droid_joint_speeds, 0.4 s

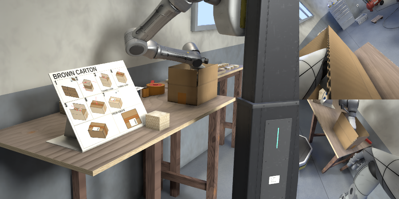R joints 0 68 -5 125 85 -72 -37, 454 -398 234, 1 -12 -99, 35 93 -10, 78, tips 11 4 134, 25 98 136, 6 98 135, -11 98 131. L joints 40 37 -83 110 16 -49 49, 497 9 72, 1 -1 -100, -65 76 -1, 68, tips 11 -6 134, 25 -90 135, 7 -90 134, -11 -91 131. Torso joints 843. Base. Camera -1324 841 485, 93 -28 -24, -28 -96 0

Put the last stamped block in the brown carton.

[0.03, 0.09, 0.10, 0.06, 0.12, -0.05, 0.07, 0.25, 0.000, 0.000, 0.000, 0.000, 0.000, 0.000, 0.000, 0.000, 0.000, 0.000, 0.000, 0.000, 0.00, 0.00, 0.00, 0.00, 0.00, 0.00, 0.00, 0.34, 0.002, 0.038, -0.002, 0.001, -0.013, 0.000, 0.000, -0.001, -0.003, 0.001, -0.006, 0.000, 0.000, 0.000, 0.000, 0.000]
